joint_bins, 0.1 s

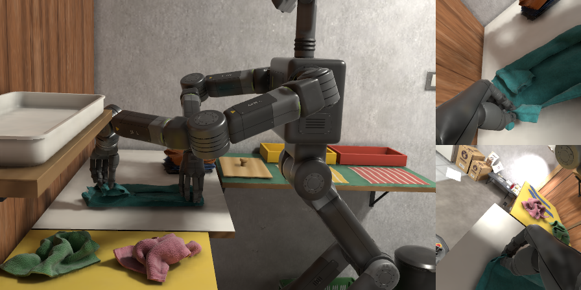R joints 82 23 -113 109 72 -27 1, 320 66 834, -1 8 -100, -1 100 8, 0, tips 16 39 125, 20 53 126, 8 50 126, -13 47 122, -28 49 109. L joints 69 22 -67 60 87 -69 -46, 579 87 879, -2 9 -100, -25 96 10, 0, tips 15 -39 125, 22 -52 126, 3 -49 125, -13 -47 122, -28 -49 110. Torso joints 314. Base. Camera 391 1409 1283, -9 -97 -20, -100 8 5

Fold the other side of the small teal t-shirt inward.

128 128 128 128 128 128 128 0 128 128 128 128 128 128 128 128 128 128 128 128 128 128 128 128 128 128 128 128 128 128 0 128 128 128 128 128 128 128 128 128 128 128 128 128 128 128 128 128 128 128
